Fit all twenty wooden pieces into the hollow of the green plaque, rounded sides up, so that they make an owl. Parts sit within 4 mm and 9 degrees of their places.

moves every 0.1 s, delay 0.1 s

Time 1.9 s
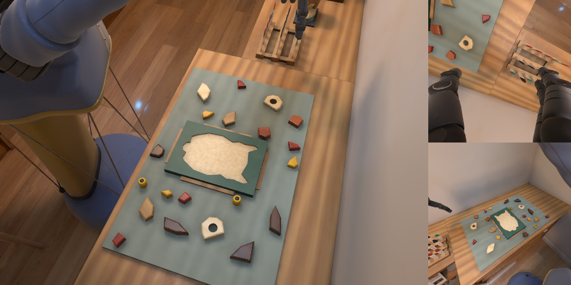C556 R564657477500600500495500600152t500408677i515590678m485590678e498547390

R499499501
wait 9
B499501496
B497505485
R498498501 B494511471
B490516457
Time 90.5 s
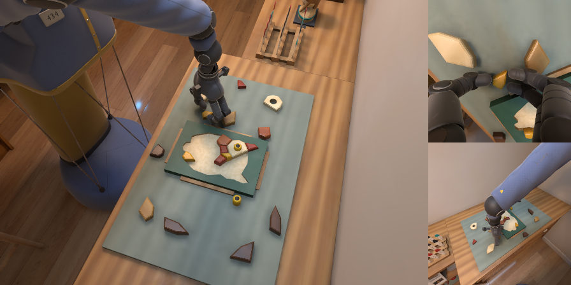C556 R497716424500600500566500425028t500474658i515525660m485525660e441557363

hold
Rt500505501i500495500m500495500
hold
Rt500505500i500495500m500495500
Rt500503500i500496500m500496500
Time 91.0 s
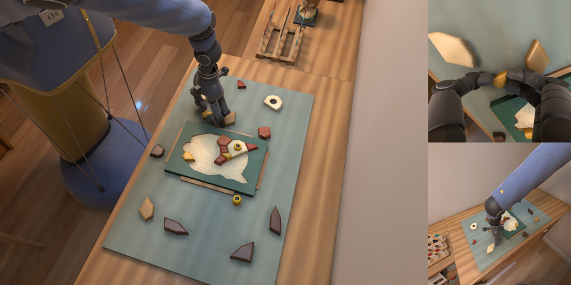C556 R497716424500600500566500425021t500478659i515521660m485521660e441557363

Rt500501498i500497498m500498498
Rt500505496i500494497m500494497
Rt500509494i500492496m500492496
Rt500509495i500493497m500493497
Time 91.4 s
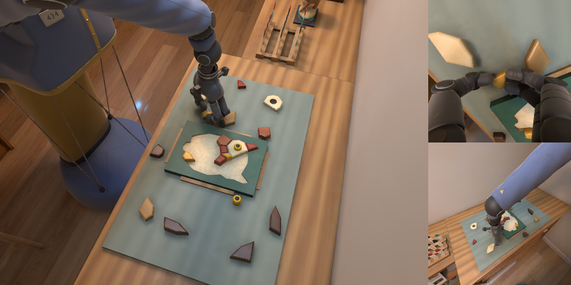C556 R497716424500600500566500425020t500477659i515520660m485520660e441557363

R500498501t500510495m500492497
R500496501t500509495
R500494501m500493497
R499492502t500508496
R499492502i500494497
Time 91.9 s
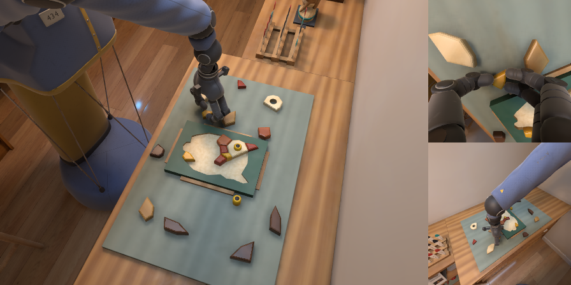C556 R497715424500600500566500425020t500478659i515520660m485520660e440557363

hold
R500498501t500507496m500494497
hold
Ri500495498
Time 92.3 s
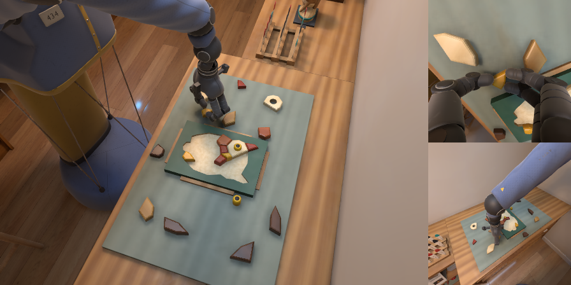C556 R497713425500600500566500425020t500478659i515520660m485520660e439556363

R500497501
R500492501
R499487500
R498483497500501500500
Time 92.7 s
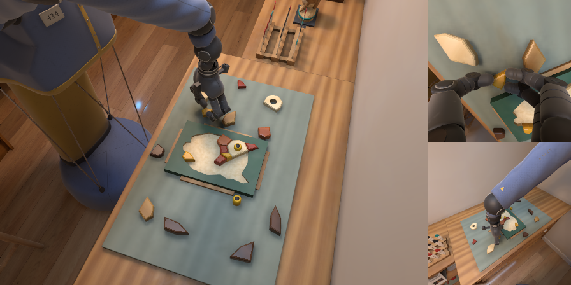C556 R497712424500600500566500425020t500478659i515520660m485520660e439555363

R496482490500504500500e487490494
R494484481500507500500
R492490471500511500500
R489499461500515500500e479518458
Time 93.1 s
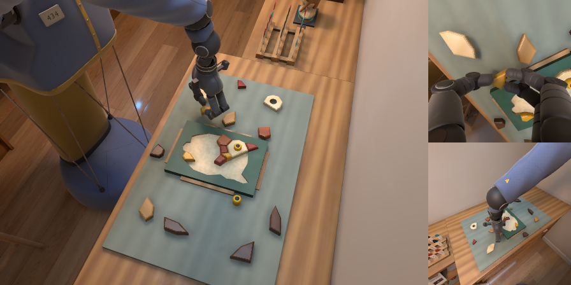C556 R495705420500600500562500421020t500478659i515520660m485520660e433550360

R488505457499516500500e479532448
R489510460499515501500e481538449
R492511470500512501500e486529465
R495509482499508500500
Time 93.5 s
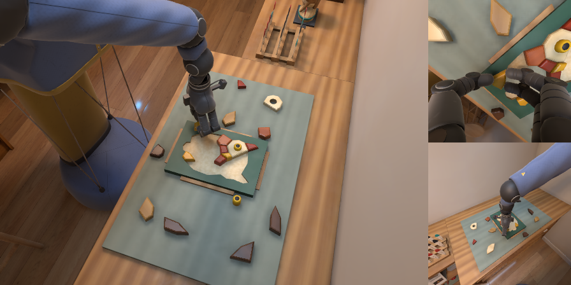C556 R491707403500600500544500410020t500478659i515520660m485520660e424560341

R497505491499504500500
hold
R499499500
hold
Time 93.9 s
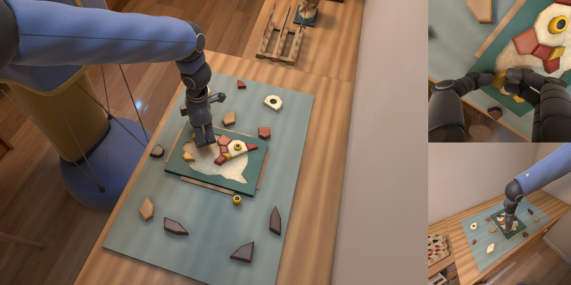C556 R490710397500600500536500407020t500478659i515520660m485520660e421564336

hold
R500499501
R500500501
R500502501
